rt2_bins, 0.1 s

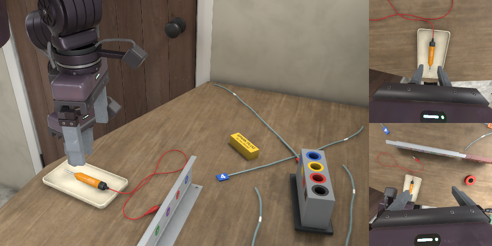R 458 -276 227, 0 0 -100, 0 -100 0, 110. L 371 -140 80, -8 3 -100, -38 -92 0, 36. Base. Camera 669 -773 578, -10 84 -53, 99 12 0

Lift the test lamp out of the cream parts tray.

0 128 128 128 128 128 128 0 128 128 119 128 128 128 171 128 128 128
